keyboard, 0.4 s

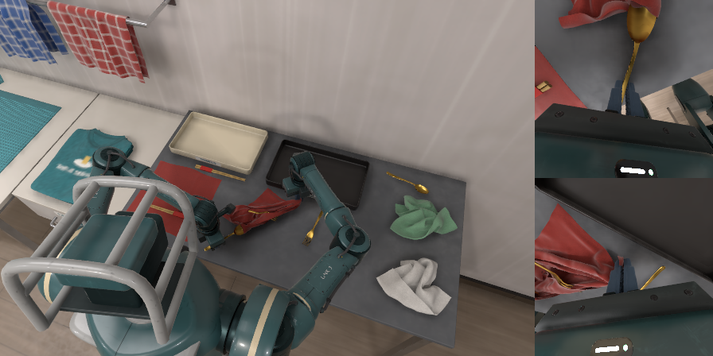R 83 1073 630, 0 100 0, 94 0 34, 3. L -201 1089 473, 1 100 1, 48 0 -88, 8. Base. Camera 1122, -2 83 56, 100 3 0

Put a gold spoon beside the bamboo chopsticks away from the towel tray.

R> d2 w2 x3 L> a3 s2 x4
